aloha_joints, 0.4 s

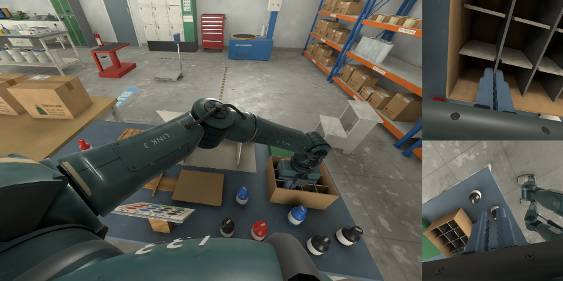R joints 115 82 -95 124 -76 104 -47, 331 -350 321, 0 0 -100, -100 0 0, 13. L joints 84 -14 -114 51 -79 69 -103, 486 -107 79, -1 -1 -100, 24 -97 1, 2. Torso joints 452. Base. Head 23 43. Camera 106 32 585, 68 28 -68, 39 -92 0
[1.474, -0.238, -1.989, 0.883, -1.372, 1.202, -1.799, 0.02, 2.006, 1.436, -1.661, 2.164, -1.331, 1.821, -0.815, 0.11, 0.452, 0.000, 0.000, 0.000, 0.399, 0.749]

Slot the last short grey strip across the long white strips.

[1.463, -0.243, -1.992, 0.869, -1.375, 1.197, -1.805, 0.12, 2.005, 1.435, -1.661, 2.162, -1.331, 1.821, -0.815, 0.11, 0.452, 0.000, 0.000, 0.000, 0.398, 0.749]
